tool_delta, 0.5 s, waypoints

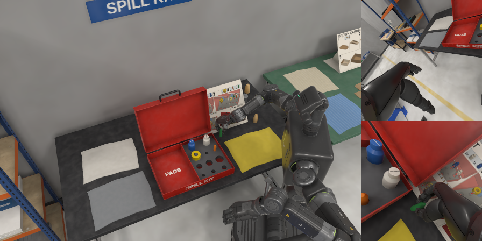R 185 1412 1281, 0 100 0, -73 0 68, 10, tips 15 33 124, 24 57 126, 6 58 125, -9 40 58, -21 40 53. L 184 1147 562, 0 100 0, 98 0 -19, 96, tips 15 12 123, 21 -106 124, 4 -106 125, -13 -107 122, -28 -104 102. Base. Camera 1484, -4 71 70, 100 5 0

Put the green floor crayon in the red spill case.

R500500430499501499490t501509498i499495498m499496498r500501499l499501499 L500500500500500500500 B500500500
